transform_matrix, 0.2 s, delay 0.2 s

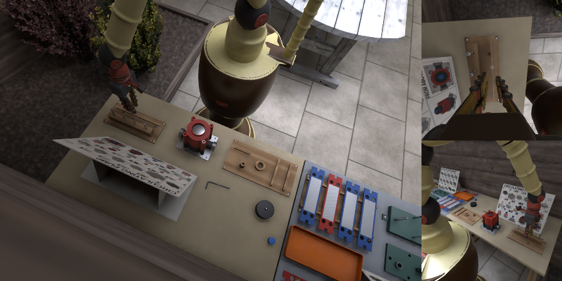R 429 -320 898, 0 1 -100, -100 0 0, 20. Base. Camera 827 124 1756, -41 -9 -91, -39 92 8
matrix: -0.004 -1.000 0.003 0.429 -1.000 0.004 0.012 -0.320 -0.012 -0.003 -1.000 0.898; gripper: 0.020
base: 0.000 0.000 0.000

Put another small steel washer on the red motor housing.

matrix: 0.000 -1.000 0.003 0.426 -1.000 0.000 -0.003 -0.341 0.003 -0.003 -1.000 0.853
